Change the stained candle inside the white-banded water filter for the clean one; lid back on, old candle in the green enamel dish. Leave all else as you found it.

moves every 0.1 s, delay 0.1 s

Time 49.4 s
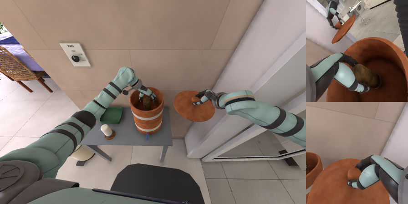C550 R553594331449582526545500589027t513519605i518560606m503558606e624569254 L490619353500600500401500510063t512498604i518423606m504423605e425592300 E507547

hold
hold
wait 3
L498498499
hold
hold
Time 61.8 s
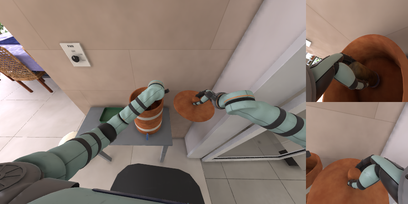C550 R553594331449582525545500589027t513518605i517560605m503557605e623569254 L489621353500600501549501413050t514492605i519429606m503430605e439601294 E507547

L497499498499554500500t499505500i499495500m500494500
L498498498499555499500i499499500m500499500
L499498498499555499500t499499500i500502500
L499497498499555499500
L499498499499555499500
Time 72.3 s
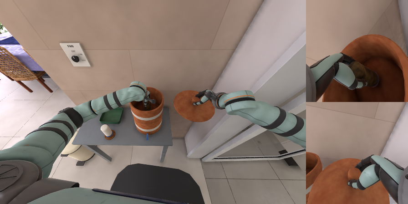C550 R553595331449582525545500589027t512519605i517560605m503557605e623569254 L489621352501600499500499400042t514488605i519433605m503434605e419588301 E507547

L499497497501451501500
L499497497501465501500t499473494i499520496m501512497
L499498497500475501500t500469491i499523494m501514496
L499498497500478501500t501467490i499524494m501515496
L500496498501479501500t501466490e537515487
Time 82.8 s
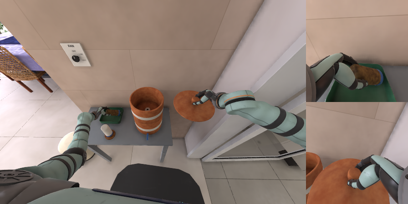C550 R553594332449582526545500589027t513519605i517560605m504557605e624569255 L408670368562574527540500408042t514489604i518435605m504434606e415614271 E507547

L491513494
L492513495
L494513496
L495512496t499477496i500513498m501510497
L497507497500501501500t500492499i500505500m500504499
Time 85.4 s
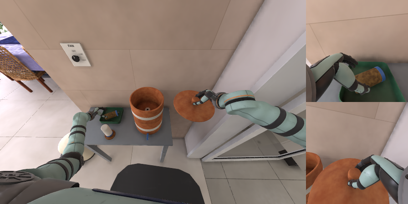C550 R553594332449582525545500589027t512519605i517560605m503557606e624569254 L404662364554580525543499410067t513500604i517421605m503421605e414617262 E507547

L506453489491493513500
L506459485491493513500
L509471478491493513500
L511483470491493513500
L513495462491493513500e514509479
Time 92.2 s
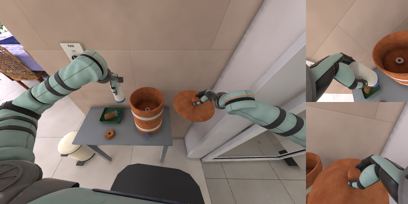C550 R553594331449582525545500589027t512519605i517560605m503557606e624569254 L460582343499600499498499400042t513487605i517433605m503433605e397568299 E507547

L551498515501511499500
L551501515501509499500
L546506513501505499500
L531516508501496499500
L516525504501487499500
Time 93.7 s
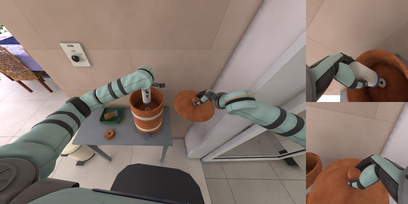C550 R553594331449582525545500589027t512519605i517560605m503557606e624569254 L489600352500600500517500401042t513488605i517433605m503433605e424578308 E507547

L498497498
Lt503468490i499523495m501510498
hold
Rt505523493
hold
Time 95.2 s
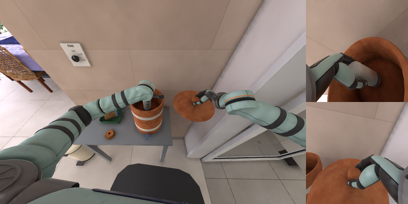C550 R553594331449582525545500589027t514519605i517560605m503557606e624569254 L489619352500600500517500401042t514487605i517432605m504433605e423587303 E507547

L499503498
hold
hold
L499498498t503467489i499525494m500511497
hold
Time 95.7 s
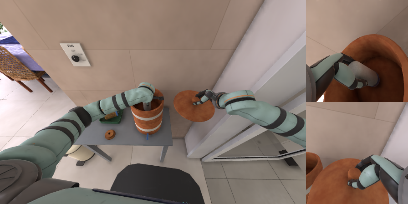C550 R553594331449582525545500589027t513519605i517560605m503557606e624569254 L489620352500600500517500401042t514487605i517432605m504433605e423587302 E507547

L499498498500505499500
L499498498499523499500
L499498498499540500500
L499498498500547500500
L499498498500548499500
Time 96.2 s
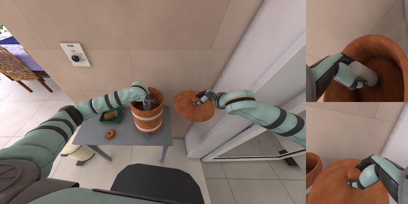C550 R553594331449582525545500589027t513519605i517560605m503557606e624569254 L489620352499600499476499403042t514487604i516432605m503433605e416585302 E507547

L499498498500549499500t502466489
L499498498500549499500
L500498498500548499500
L500498498499548499500
L499498498499548500500
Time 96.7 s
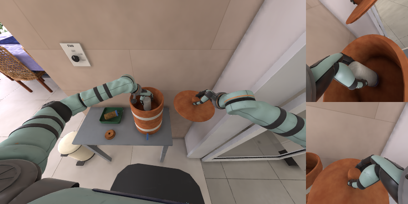C550 R553594331449582525545500589027t513519605i517560605m503557606e624569254 L489620352499600500408499460042t513487604i516432605m503433605e407578302 E507547

L500498498500549500500
L500498498500549500500t502467489i501525494
L500499497500544499500t501476494i501518497m501508499
L500498497500526500500t500493499i500505500m500502500
L500498497500509501500t501500500i499499500m500499500
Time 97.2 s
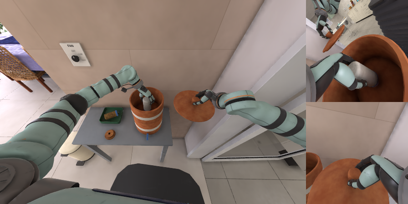C550 R553594331449582525545500589027t513519605i517560605m503557606e624569254 L489620352500600499410501544043t512488604i517433605m503433605e422574309 E507547

L500498498t501500500i499498500m500498500
L500498499501495501500t501500500i499497500m500497500
L500498499501475501500t501500500i499497500m500497500
L499498499500455500500t500505500i500493500m500494500
L499498498500447499500t500508500i501493500m500494500e465507484
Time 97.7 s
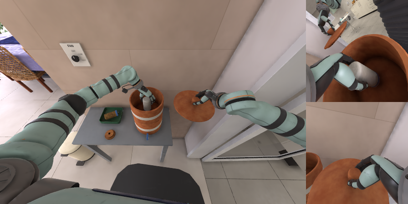C550 R553594331449582525545500589027t513519605i517560605m503557606e624569254 L489620352499600499401499512052t513492604i516428606m503429605e415575306 E507547

L498498497501445499500t500507500i501496500m500497500
L499498498501446500500t500502500i501501500
L500498498501446499500t500498500e494504494
L500498498501446499500
L500497499501446500500m501500500
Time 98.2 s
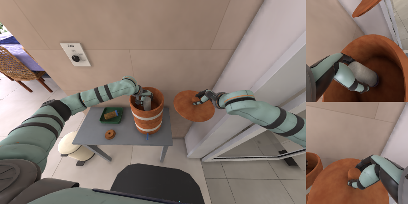C550 R553594332449582526545500589027t513519605i517560605m503557606e624569254 L489620352499600499431499428059t513497605i517425606m503425605e407576302 E507547

L500498499501445500500
L500497499502445500500
L500497499502445501500
L500498499501448501500
L500498499501456501500
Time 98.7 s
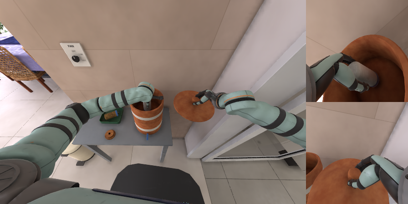C550 R553595332449582525545500589027t513519605i517560605m503557606e624569254 L489620353502600499534499406058t513496605i517426606m504425605e426585305 E507547

L499497498501464502500e536506502
L500497499501468501500t500499500m500501500e539516494
L499499500501478501500t500494500i500505500m500507500e535524486
Lt500488500i500510500m500512500
Lt500489500i500511500m500511500
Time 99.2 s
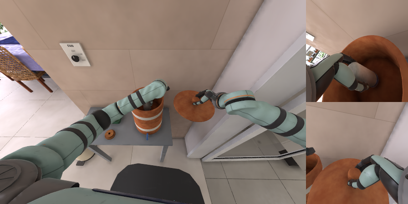C550 R553594331449582525545500589027t513519605i517560605m503557606e623569254 L489620353501600500573499432052t513493605i517428606m504429605e441592302 E507547

Lt501500500i500499500m500500499
L498498497500515500500t501487498i500506499m500504498
L498498497500536500500t502470492i500517496m500510497
L498498498500549500500t503458485i499527493m500515496
L498498499500553499500t502460485i499526493m500515496
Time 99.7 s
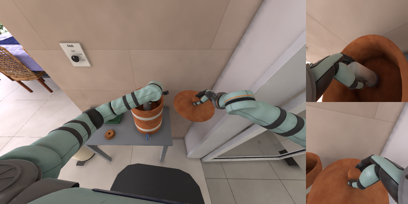C550 R553594331449582525545500589027t513519605i517560605m503557606e623569254 L489621353500600500537500407042t514487604i518433605m503432605e428589303 E507547

L497498499500555499500t502458483i499529491m501519495
L497498500500555499500
L498498500500555499500
L498498500500554499500t501460485i500526493m501516496
L497498501500554499500t500464488i500522495m501514497
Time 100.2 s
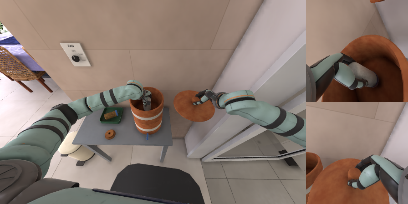C550 R553594332449582526545500589027t513519605i517560605m503557606e624569255 L490621352499600499439499421041t514488605i518434605m503434605e409580302 E507547

L498498501500554499500t499468490i500519496m501512497
L498498501500554499500t498472493i499516497m500511498
L499498502500554499500t498475494i499514498m500510498
L499498502499554499500t497477495i498513498
L500498501499554499500m500509498
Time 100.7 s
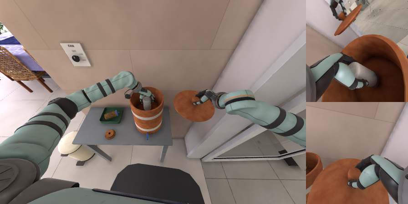C550 R553594332449582526545500589027t513519605i517560605m503557606e624569255 L489621353499600499401499511042t515488605i519434605m504433605e416576307 E507547

L500498500500540499500t497474493i499515497m500511498
L500497500500518499500t499466489i499521495m501513497
L500497500500505500500t500461486i499524493m501515496
Lt500458483i499527492m501517495
Lt501460485i499526493
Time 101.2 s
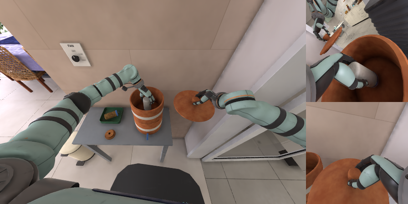C550 R553594331449582525545500589027t513519605i517560605m503557606e624569254 L489621353500600499411500546042t514488605i518434605m504433605e424574310 E507547

Lt499479496i499513498m500508499
L501498499t501500500i499500500m499500500
Lt501501500i499499500m500499500
Lt501501500i499498500m500498500
L500498499500486500500t500501500i499497500m500498500
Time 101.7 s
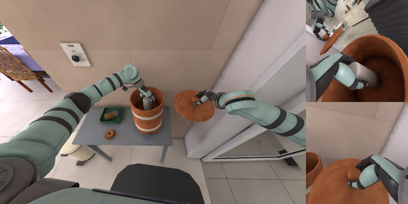C550 R553594331449582525545500589027t513519605i517560605m503557606e624569254 L489621353500600500411500546046t515491605i519433605m504432606e425574310 E507547

L499498499500464500500t500502500i499496500m500496500
L498498498500450500500t499507500i500493500m500493500
L498498497501447500500t498506500i500495500m500496500e467504485
L498498497501446499500t498503500
L500498498501446499500
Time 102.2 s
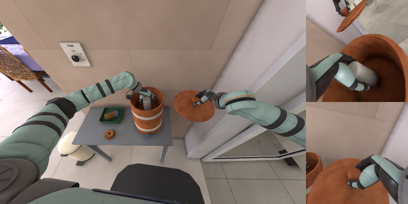C550 R553594331449582525545500589027t513519605i517560605m503557606e624569254 L489621353498600499404498472059t514497605i518426605m504426606e411575304 E507547

L501498498501447499500t500499500
L500498499501446499500t500499500
L500498499501445500500
L500498499501445500500
L499498499501445500500
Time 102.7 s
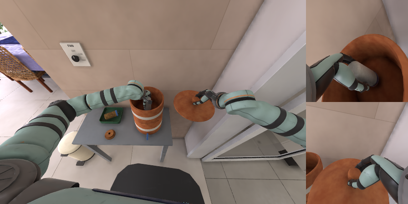C550 R553594331449582525545500589027t513519605i517560605m503557606e624569254 L489621353501600499474499404058t513496605i518426605m504426606e411578303 E507547

L499498499501446501500
L500497498501452502500
L500497498501461502500
L499498498500466501500
L499498499500471501500t500498500i499504500m500504500e538522488
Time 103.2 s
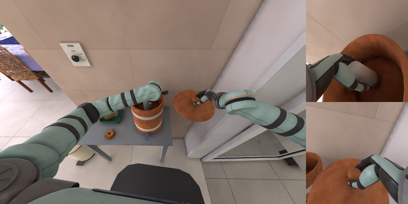C550 R553594331449582525545500589027t513519605i517560605m503557606e623569254 L489620353502600500558499418058t513496605i518426605m504426606e431585306 E507547

L499498499500484501500t500492500i499509500m500509500e531525484
L498499497500495501500t500490500i500512500m500512500
Lt500490500i500505500m500505500
L499499497501506501500t500497500m500502499
Rt502523493i500487497m501490496 L499499497500525501500t501480496i499514497m500507497
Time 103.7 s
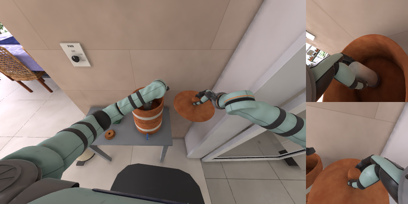C550 R553595331449582525545500589027t513519605i517560605m503557606e624569254 L489621353501600500571500429045t513490605i518432606m504432606e441592301 E507547

L499499497500544500500t502464489i499524494m500513496
L499498498500552499500t503460486i499529492m500516496
L499498498500554499500t503459484i500531491m500518496
L499498498500555499500i500532490m501519495
L499498498499555500500t504459483
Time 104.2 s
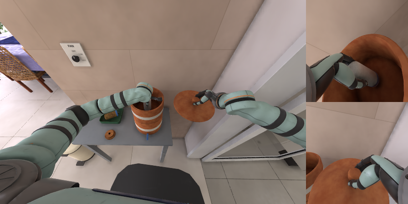C550 R553594331449582525545500589027t511519605i517560605m503558606e624569254 L490621353500600500496500400042t513487605i518433605m503433605e421586303 E507547

L499499498499554500500t504461485i499530491m501518495
L499499497500554499500t503464488i500527493m500516496
L499498498499554498500t503468490i499524494m500515496
L499498498499554499500t503471492i499521495m500513497
L499498498499554499500t503474493i499519496m501512497
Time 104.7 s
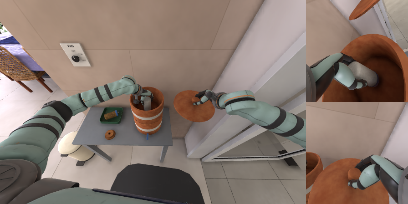C550 R553595331449582525545500589027t511519605i517560605m503558606e624569254 L489621353499600500408499461042t513488605i517433605m503433605e408576303 E507547

L499498498499554499500t502476495i500518497
Rt505523493 L500498498500554499500t502477495m501511498
L500498498500549500500t501483497i500513498m500508498
L499498498500530500500t500494500i500503500m500502500
Lt500499500i500498500m500499500
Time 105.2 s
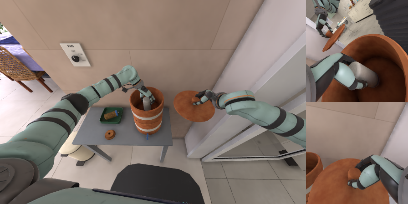C550 R553595331449582525545500589027t513519605i517560605m503558606e624569254 L489621353500600499410500543043t513490605i518434605m503434605e422575309 E507547

Lt500500499m500498500
L498498498500495501500t500500499i500497500m500497500
L499498498500475501500t500501500i500497500m500497500
L499499498501455500500t500506500i500494500m500494500
L498498498501447500500t500508500i500493500m500493500
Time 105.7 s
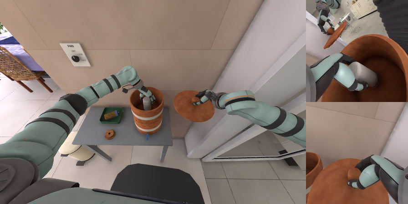C550 R553595331449582525545500589027t513519605i517560605m503557606e624569254 L489621353498600499401499512052t512493604i518429605m503430605e416575306 E507547

L498498498501446499500t500504500i500496500m500496500e471502487
L499498498501446499500i500499500
L500498498501446499500t500498500i500501500
L501497499501446499500
L501498499501446499500
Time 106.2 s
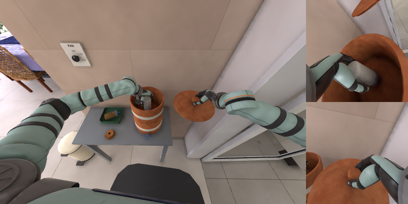C550 R553594331449582525545500589027t513519605i517560605m503557606e624569254 L489621353499600498437498422059t512497604i518425605m503425605e408576303 E507547

L500498499501445500500
L499498499501445500500e535517506
L500497499502445501500
L500497498502447501500
L500497498502456501500
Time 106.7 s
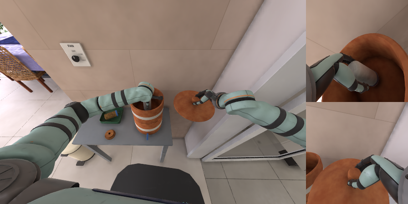C550 R553594331449582525545500589027t513519605i517560605m503557606e624569254 L489621353501600499524498403058t512496604i518425605m503425605e421583305 E507547

L500498499501464501500e536505503
L500497499501467501500t500497501i500501500m500502500e538514495
L499498498501478501500t500492501i500507500m500507500e533522488
L498499498500491501500t500487500i500511500m500512500e519516489
L497499498500497501500t500490500i500511500m500511500
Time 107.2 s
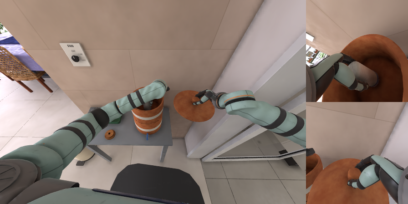C550 R553594331449582525545500589027t513519605i517560605m503557606e623569254 L489621353501600500573499431050t512492605i518429606m503429606e440590303 E507547

L498498497501501500500t501499500i500502500m500501500
L499498497500517500500t502482497i499511498m500505498
L499498497500538500500t503465490i499522495m500511496
L499498498500550499500t503459485i499528492m501515495
L499498498500553499500m501514496
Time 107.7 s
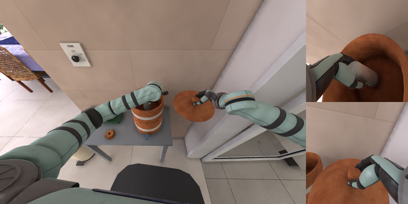C550 R553595331449582525545500589027t513519605i517560605m503557606e624569254 L489621353500600499534499406042t513487605i518432605m503433605e428588303 E507547

L499498498500554499500t503458483i499532490m501519495
L499498498500555499500
L499498498500555499500t503460484i500531491m501518495
L499498498500554499500t503463486i502528493m502516496
L499498498500554499500t502467489i502525494m502515496
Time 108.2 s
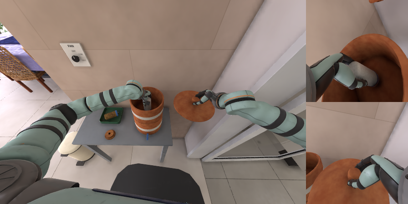C550 R553595331449582525545500589027t513519605i517560605m503557606e624569254 L489621353499600499445499417042t513487605i516432605m502433605e411581302 E507547

L499498498499554499500t502470491i500523495m501513497
L499498498499553499500t502472493i499521496
L500498498499553499500t503474493i499519496m500512497
L500498498499554499500t503475494
L500498498500554499500i499518497m501511498
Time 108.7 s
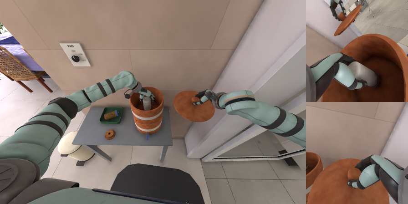C550 R553595331449582525545500589027t513519605i517560605m503557606e624569254 L489621353499600499401500513043t511488604i518433605m503433605e416576306 E507547

L500497498500538499500t503471492i499519496m501512497
L500497498500516500500t504466490i499522495m501513497
Lt503465489i499523494
Lt503464488
Lt503467490i499521495m500512497
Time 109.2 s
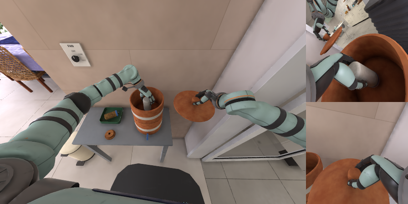C550 R553594331449582525545500589027t513519605i517560605m503557606e624569254 L489621353500600500411500546042t512489604i518434605m503434605e424574309 E507547

Lt501485498i499510499m500505499
Lt500501500i500499500m501500500
L499498498500501500500m500499500
L499498498500500500500t500501500i500498500m500498500
L499498498500484501500t500501500i500498500m500498500
L498498498500462501500t500503500i500496500m500496500
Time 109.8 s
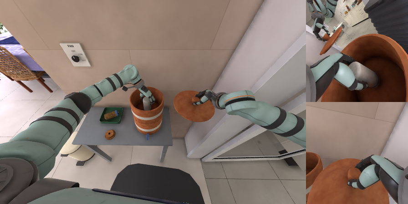C550 R553595331449582525545500589027t513519605i517560605m503557606e624569254 L489621353500600499411500546047t512492605i518432605m503433606e424574310 E507547

L498499498501449500500t501507500i500493500m500493500
L498498498501446499500t501505500i500495500m500495500e467503485
L498498498501446499500t501502500
L500498498501446499500t500499500
L501498498501446499500
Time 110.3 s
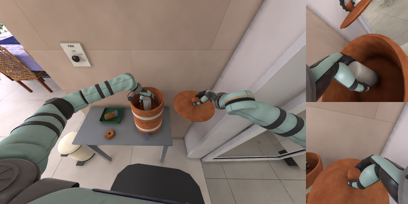C550 R553594331449582526545500589027t513519605i517560605m503557606e624569254 L489621353499600499408498460059t513497605i518426606m504426606e408575304 E507547

L500498499501446499500
L500498499501446500500t500499500
L500498499501445500500
L500498499501445501500
L499498498501446501500
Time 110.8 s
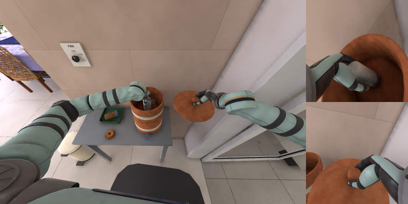C550 R553595332449582525545500589027t513519605i517560605m503557606e624569254 L489621353501600498486499401058t513496605i518426605m504426606e415580304 E507547

L499498498501448502500
L500498499501452502500
L500498499501462502500t500496500i500504500m500504500e544518494
L500497498501480501500t500490500i500509500m500510500e531522488
L499498497501493501500t500488500i500511500m500511500e517517489
